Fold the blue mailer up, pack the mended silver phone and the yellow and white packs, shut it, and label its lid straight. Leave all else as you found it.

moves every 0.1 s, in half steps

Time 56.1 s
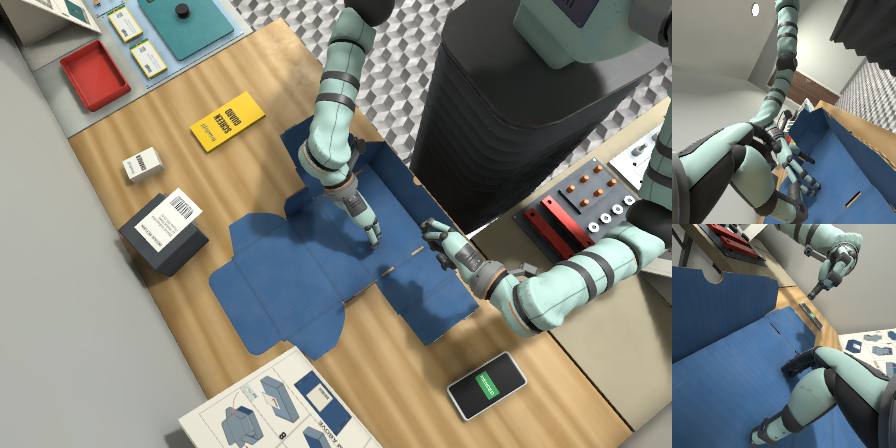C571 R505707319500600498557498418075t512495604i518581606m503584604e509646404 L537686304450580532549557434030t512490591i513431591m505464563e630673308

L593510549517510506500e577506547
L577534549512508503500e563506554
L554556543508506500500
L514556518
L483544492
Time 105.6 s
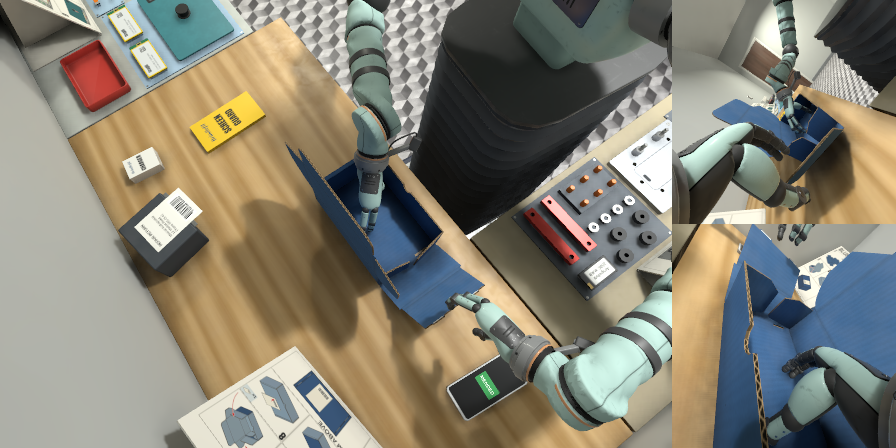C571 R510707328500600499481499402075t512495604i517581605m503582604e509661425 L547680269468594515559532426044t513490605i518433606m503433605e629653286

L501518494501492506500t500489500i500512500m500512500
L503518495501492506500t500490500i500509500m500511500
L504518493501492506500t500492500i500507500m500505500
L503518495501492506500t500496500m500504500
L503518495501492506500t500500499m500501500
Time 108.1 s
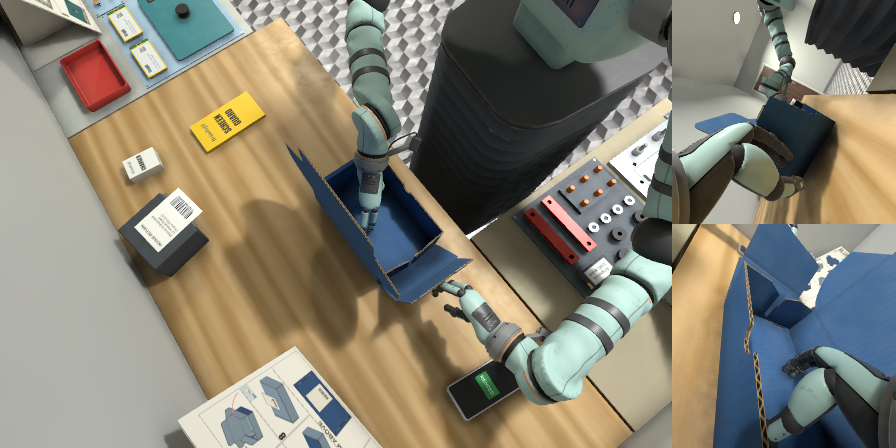C571 R510707328500600499481499402075t512494604i517581605m503582604e509660425 L541693280452583526542549423024t513479605i518442605m503442605e623665296

L484482525512516509500t500504500i500496500m501495500
L484488523516514510500m501495500
L487494522518512510500t500505500i500496500m501494500
L487494520518508512500t500505500i500496500m500493500
L489494520518506512500i500496500m500493500
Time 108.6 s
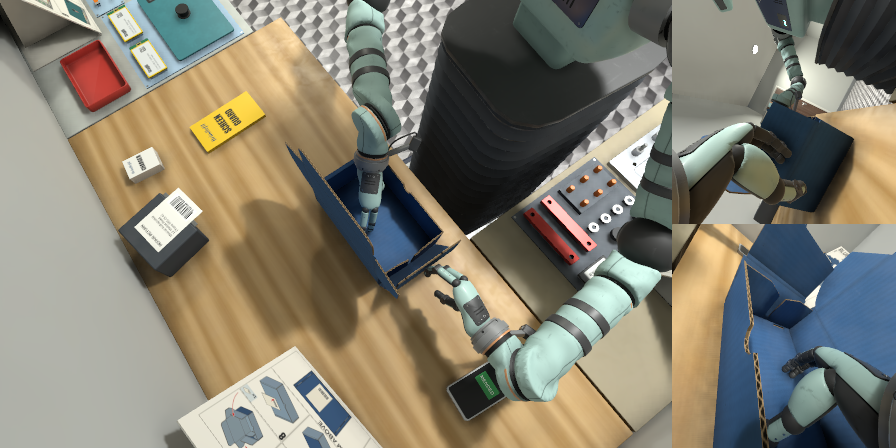C571 R510707328500600499481499402075t512494604i517581605m503582604e509661425 L537690286447573544528564428035t513484605i518437605m504435605e617665296

L487498522516506510500t500506500i500495500m500491500
L486500523514506509500t500504500m500494500
L486500523514504509500t500506500i500494500m500492500
L486502523513504507500i500496500
L486500523509504506500t500506500i500493500m500492500
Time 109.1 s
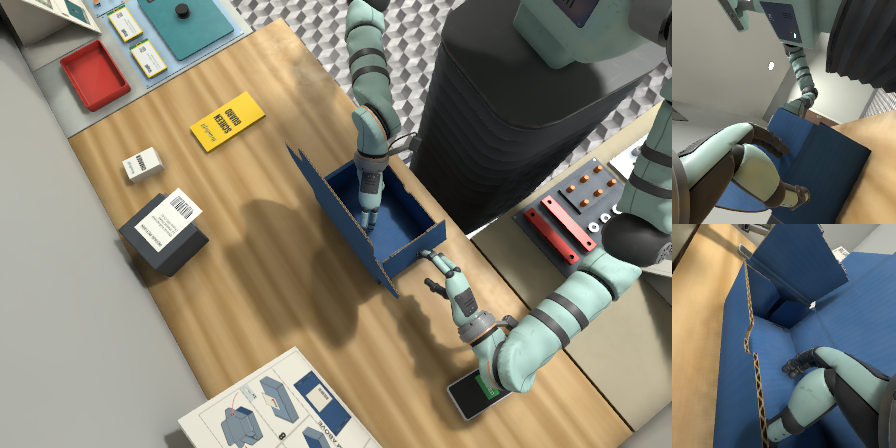C571 R510707328500600499481499402075t512494604i517581605m503582604e509661425 L533690292443561555519575436050t512491605i518431605m504426605e613667298

L487500522507502504500i500494500
L487500522505500503500t500504500i500493500
L484498523500500500500t500504500i500493499m500501500
L481494526495498497500m500503500
L481494528487496493500t500501499m500504500
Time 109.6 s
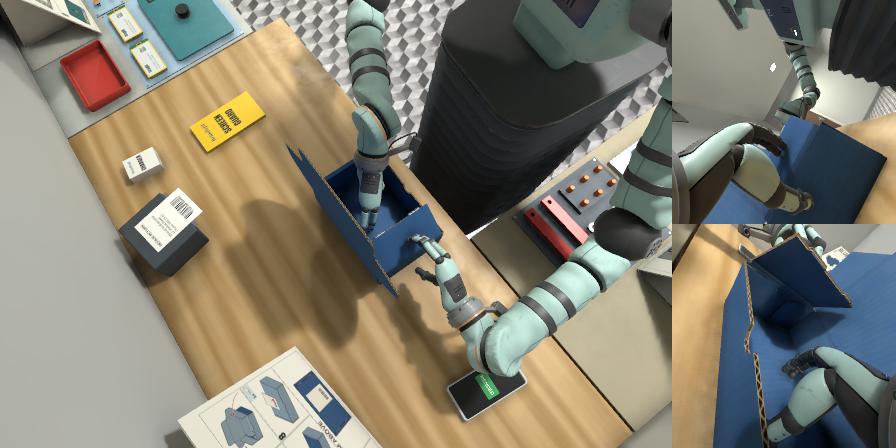C571 R510707328500600499481499402075t512494604i517581605m503582604e509661425 L529689299443561555519575436061t512497605i517422605m504423605e611670302

L482496525484494490500t501500500
L486498517486496491500t500499500i501501500
Li501502501
Li501503501
Li500503501
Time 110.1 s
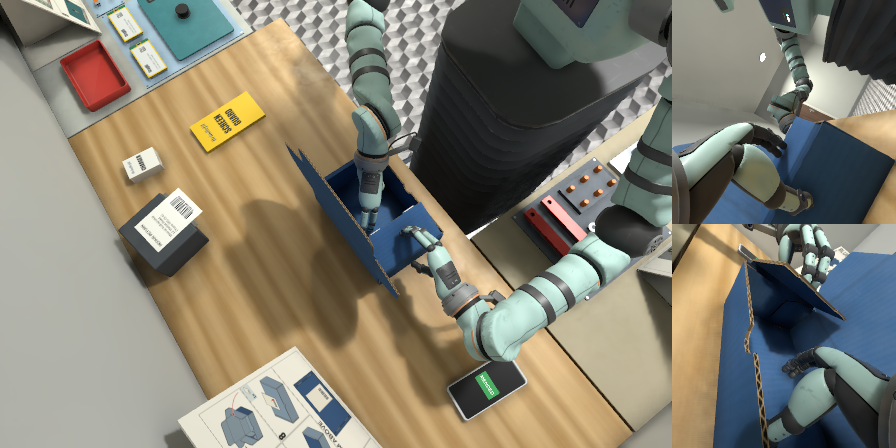C571 R510707328500600499481499402075t512494604i517581605m503583604e509660425 L527689301445568549524568431059t512496605i518422605m504425605e613671303

Li500504501
L497502503493496494500i500501500
L494504509482492488500t500493500i500505500m500502500
L491506510475490484500t501484499i499511500m500506500
L492508506472488481500t502472496i499519499m500510499
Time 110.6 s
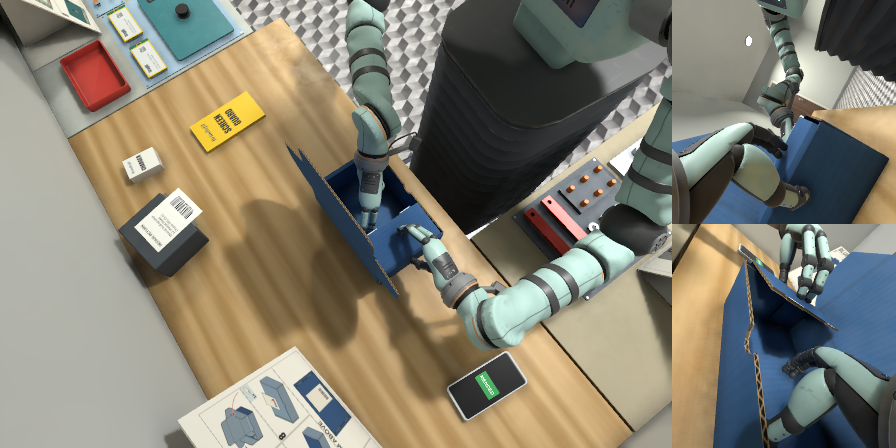C571 R510707328500600499481499402075t512495604i517581605m503583604e509660425 L526691303450579535534556424048t513489605i518427605m504429605e615671304

L493510504472488481500t502478496i499517499m500509499
L493514504472490481500t501488498i500509499m500504499
L492516506472492479500m500503500
L492516508472492479500t501499500i501500500m500500501e496500499
L490520506470490481500t501500500i500499500
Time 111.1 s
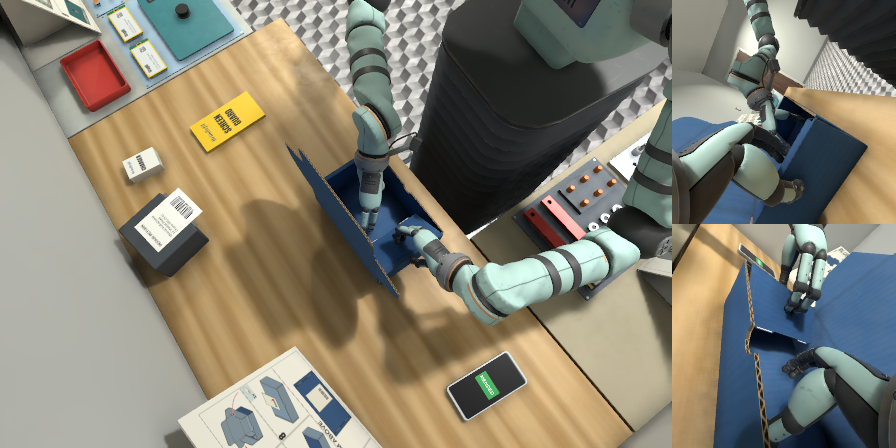C571 R510707328499600499481499402075t512494604i517581605m502583604e509661425 L526695302464593508550526417034t512482603i518436605m504436605e617670302

L491524504470490481500i500499500m500499499
L493522503472492479500i500501500m500502499
L496522501472492479500t500498500i500502500
L496522499470490481500t500500501i500500501m500498502
L498520500470490481500t501490499i500506500m500501501
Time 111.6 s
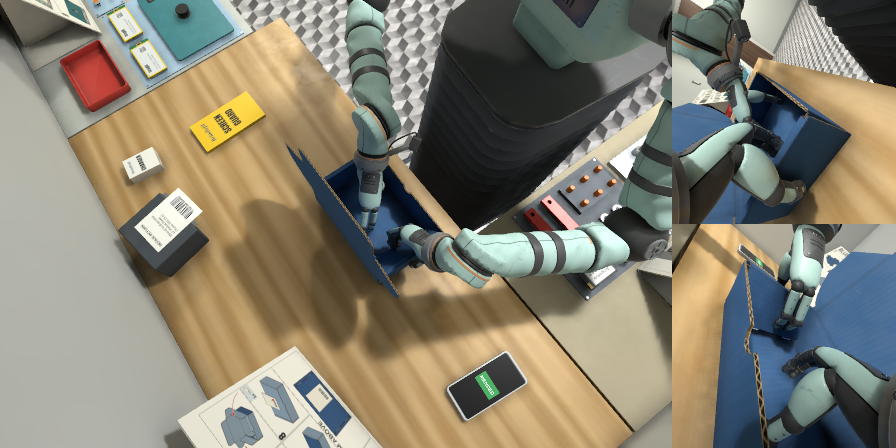C571 R510707328500600499481499402075t512495604i517582605m503583604e509661425 L525701302483596478559492419035t512483604i517435605m504436605e614669301

L501514496477492484500t502478495i500514498m500505500
L504506493t502483496i500512498m500505499
L504502493t502483495i500512497m500507498
Lt502484495i500512497m500506499
Lt502484495i499514496
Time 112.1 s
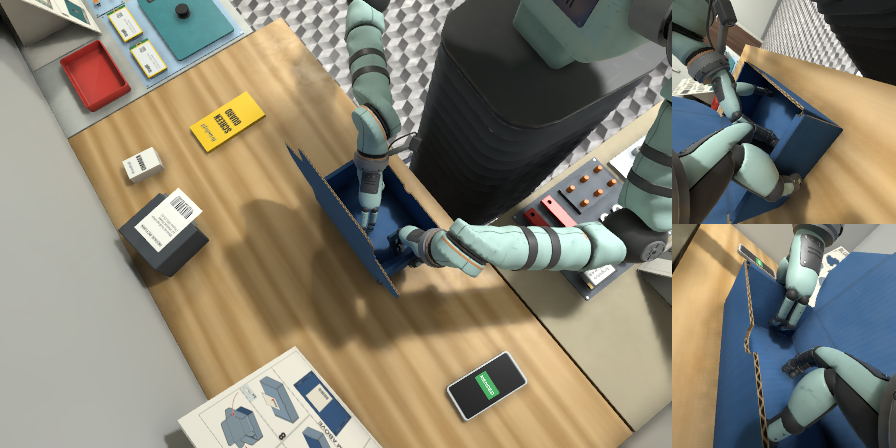C571 R509707328500600499481499402075t512495604i517582605m503583604e509661425 L526702300489595471560483422022t513474603i518440605m504440605e613669300

Lt502483494i499515496m500507498
Lt502481494i499516496m500508498
Lt502480493
L500500498503502503500t503479493i500516496m500508498
L500498498513504507500t503478491i500516495m500507498e509506506
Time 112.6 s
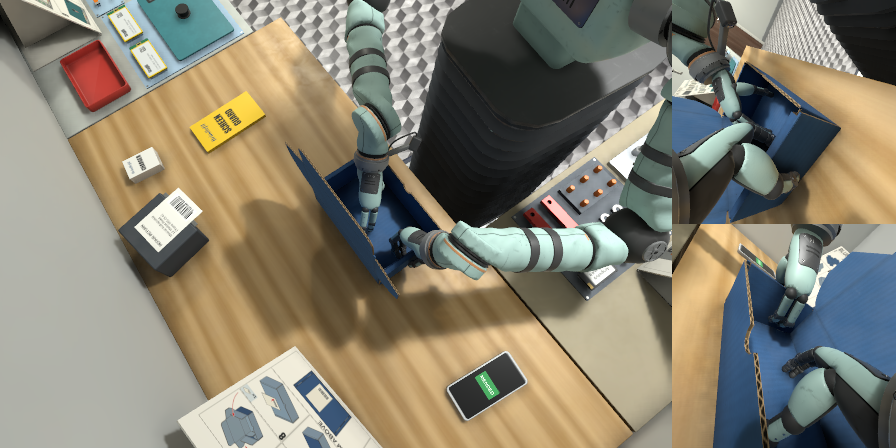C571 R510707328500600499481499402075t512495604i517581605m503583604e509661425 L526702300487595473560486421012t512471603i517446604m504446604e614669300

L500496498518506510500t503478491i500515495m500507498
L502496499521508515500t503477490i499514495m500506498
L502496499523508516500t503477490m500505499
L503498497523506516500t504477489i500512495m500504499
L500498498518506512500t504476488i500515494m500506498
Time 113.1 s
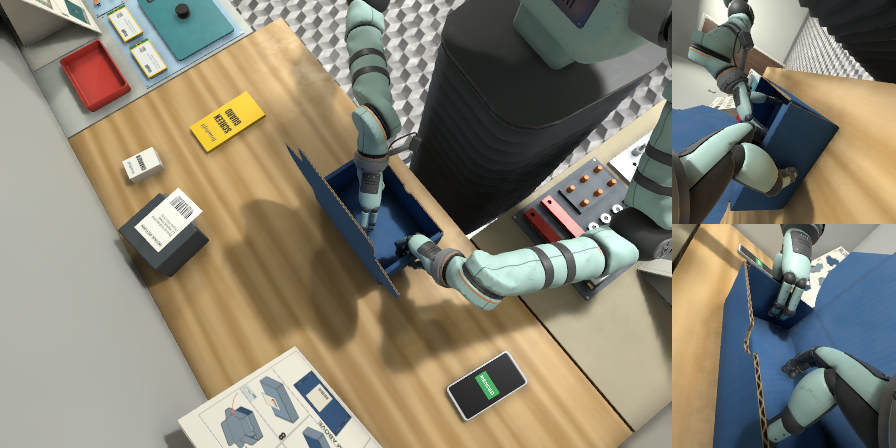C571 R510707328500600499481498402075t512494604i517581605m503582604e509661425 L527702299473596493555509417004t512466602i518450604m504449604e617670302

L500498500509504506500t504476488i500517493m500508497
Lt504475487i499518492m500509496
L497498503m500510496
Lt504475486i497519491
L499498504497500503500
L499502504492498508500
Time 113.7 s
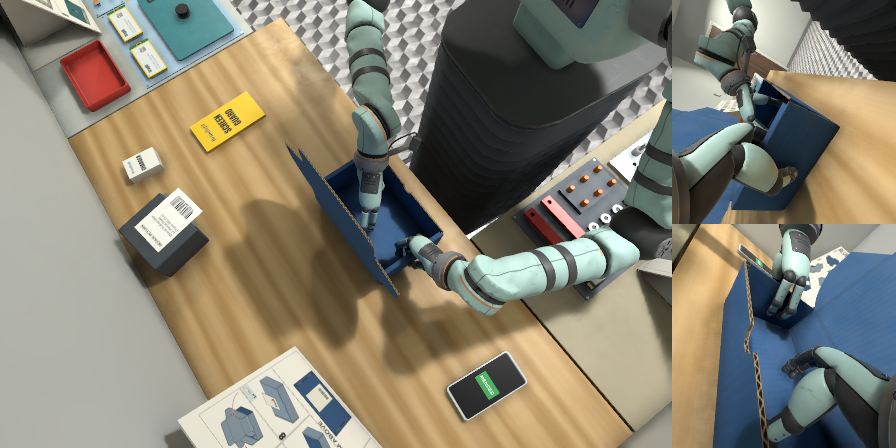C571 R510707328500600499481498402075t512494604i517581605m503582604e509661425 L527702299471596494554511417003t513466602i522451604m503450604e618670302

L501504504488498509500
L503506505485500511500
L501508504485500511500t504473486m501510495
L501508504485498511500e515518534
L501510504483498512500
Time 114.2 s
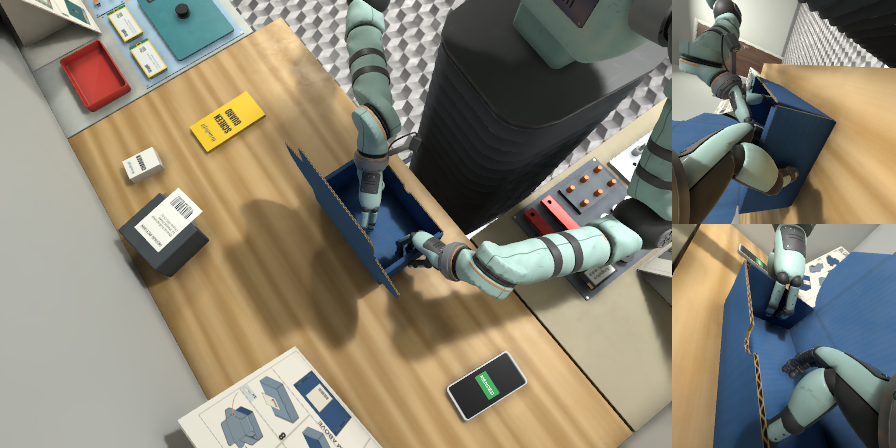C571 R510707328500600499481499402075t512494604i517581605m503583604e509661425 L527702299462590480556505417003t513467603i522452604m503450604e622674308

L501512504483498512500
L501512502482498514500
L503516503480498522500t505472484
L503518503478500526500t504471484i494515493m501507497
L501520502480500526500
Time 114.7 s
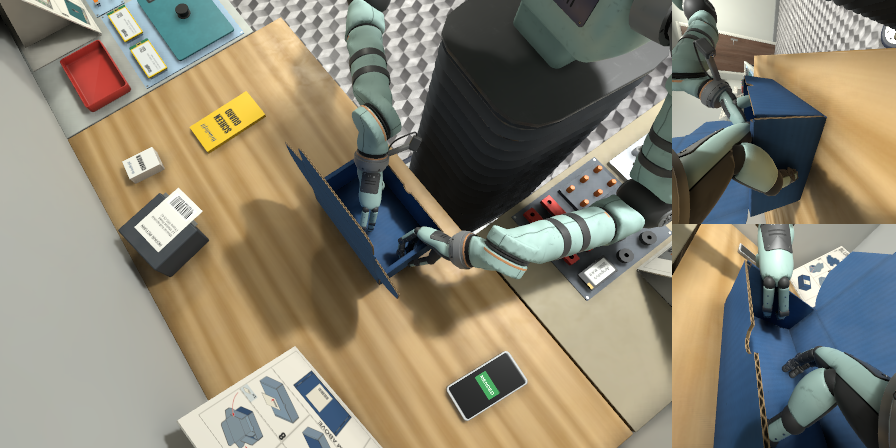C571 R510707328500600499481499402075t512495604i517582605m503583604e509660424 L527702300450579466557501418003t512468603i522452603m503451604e628678319

L500520502482500525500
L500522502485502521500i502516492m500507496
L500522500485504519500t502484493i502509496m500503498
Lt500499500i501499500m500499500
Lt499500499i500498500
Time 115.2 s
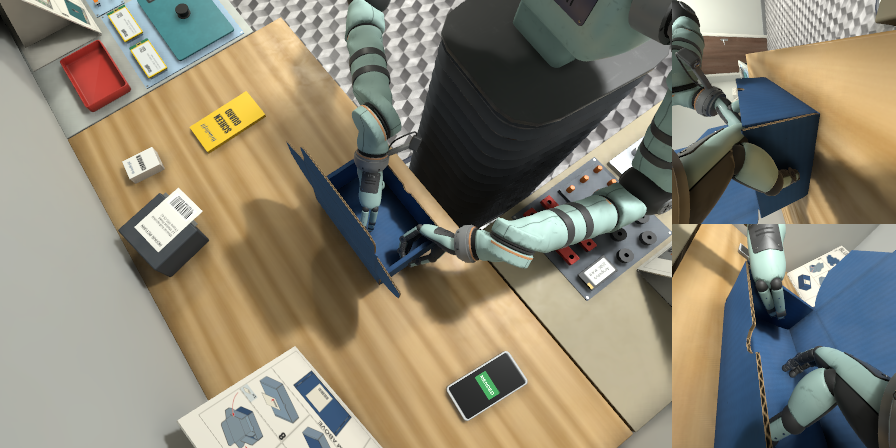C571 R510707328500600499481499402075t512496604i518583605m503584604e509660424 L527702300442568456557496418005t513470604i515452603m504451604e631679324

Lt498501499i500498500m500498500
Lt498500499i499497500m500497500
Lt499501499i500497500m500497500
Li500498500
Li500501500
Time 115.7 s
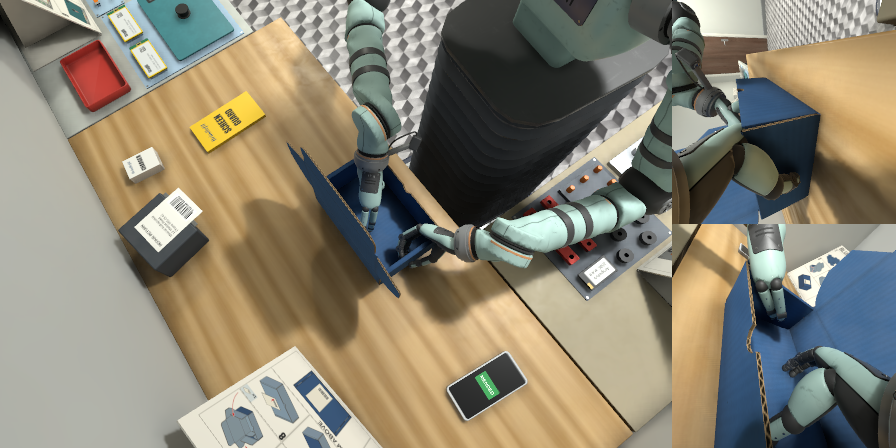C571 R510707328500600499481499402075t512496604i518583605m503584604e509660424 L527702300441568457557497418012t512473603i514449603m504448604e631679324

L500512498503500507500t499500500e505504514
L499490496512500494500e493498486
L495468495515504487500e481488459
L493456494517504479500t501503501i501498501m500499501e472480442
L495458497519502474500i501496502m500498501
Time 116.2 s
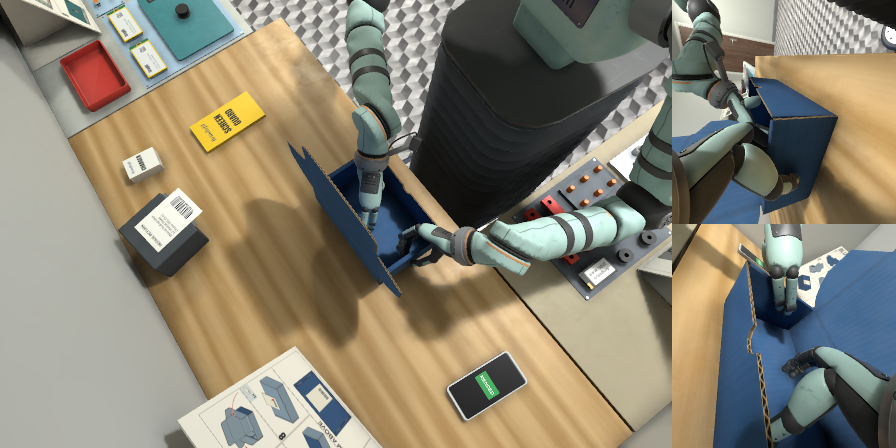C571 R510707328500600499481499402075t512494604i518582605m503583604e509661425 L527697300452581466557500418012t511473603i514450603m504447604e626677315

L494464499519500472500t501503501i502496502
L495468497521500470500t501502501i502496501
L493468496522500468500m500499500
L495472495522500468500i501498500
L497476493522500468500i501499500
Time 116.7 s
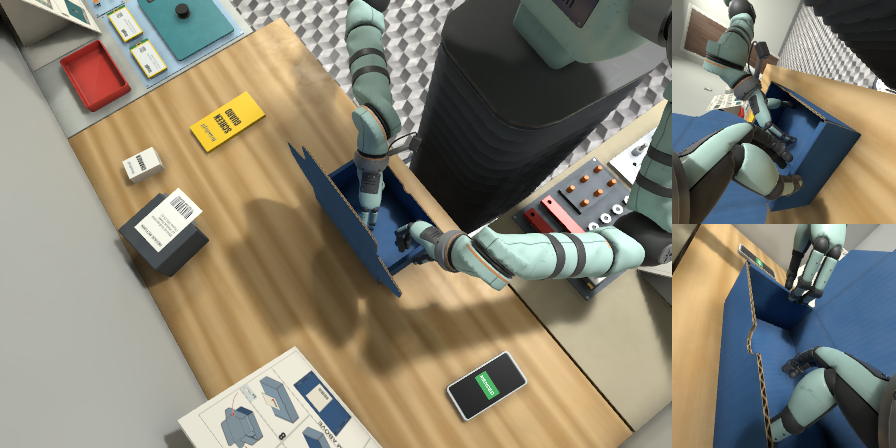C571 R510707328500600499481499402075t512494604i518581605m503583604e509661425 L527689300477596484557500418019t512477605i517445605m504445605e616667297

L500478492522500468500e461460458
L503480488522500468500
L505488487516500475500
L508502485
L507512489502500499500
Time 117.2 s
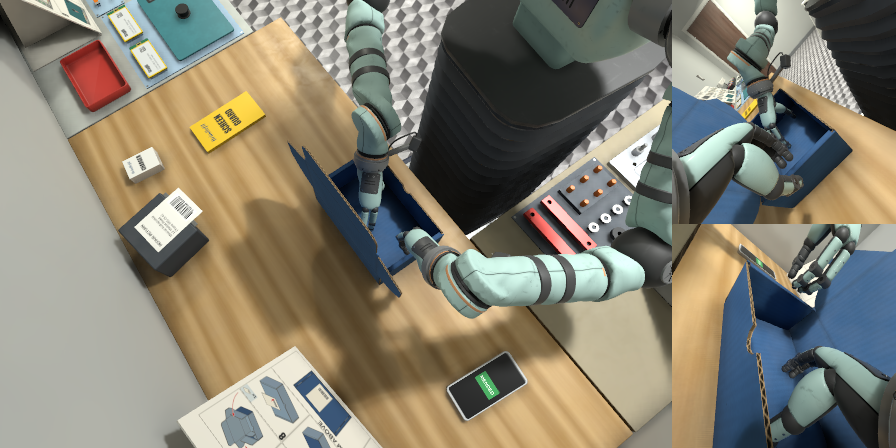C571 R510707328500600499481499402075t512494604i518581605m503582604e509661425 L529686297500600499557499418019t513477605i518444605m504445605e609658288

L503516497
L500516500
L498514500
L499512498
L500512498i500499501m499499501
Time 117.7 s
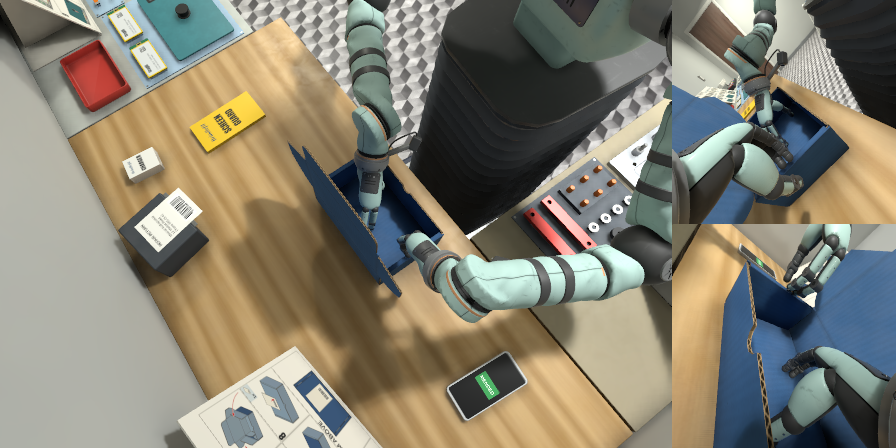C571 R510707328500600499481499402075t512495604i518582605m503583604e509660424 L529689297499600500557501418018t513477605i518446604m504446604e609659289

L500504498m499498501
L501488496i500498502
L499480498m500498501
hold
Li500501499m501500500
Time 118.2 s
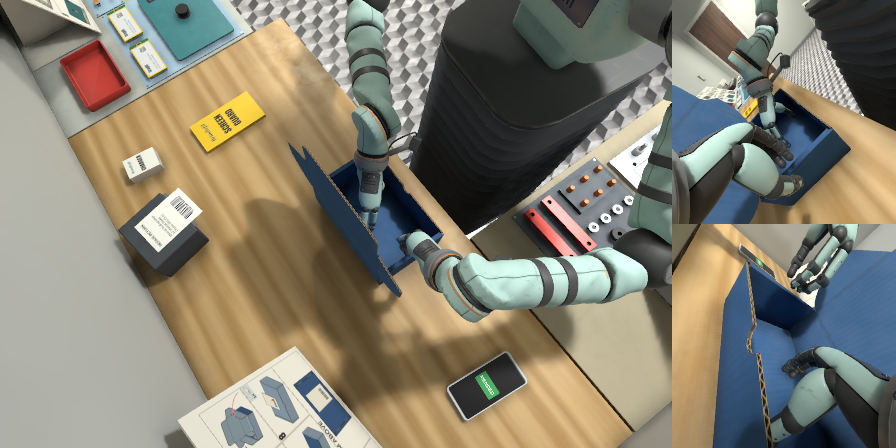C571 R510707328500600499481499402075t512494604i518581605m503582604e509661425 L529686297500600500557500418020t513477605i518444606m503444606e609657288

L500498500m500501500
hold
L503496495503494497500t500505500i500495500m500496500
L511490486508480492500t500510500i500489500m500490500
L519486480512470491500t500514500i500486500m500486500e524496493
L520484478512468491500e528496494
